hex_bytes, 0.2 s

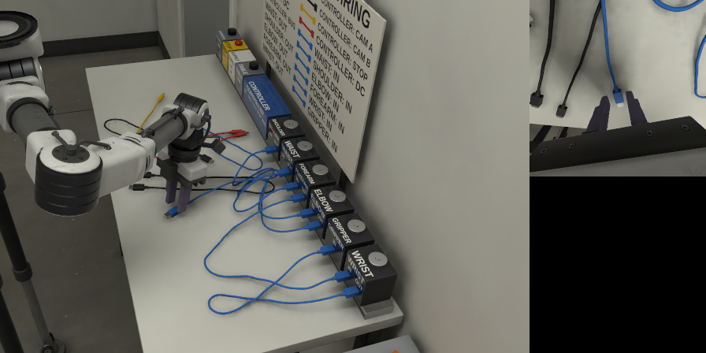R -148 866 945, -14 98 -14, 71 0 -71, 30. Base. Camera 1696, 4 64 77, 100 -6 0

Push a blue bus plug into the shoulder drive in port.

7FE801891800800800BAB800800800
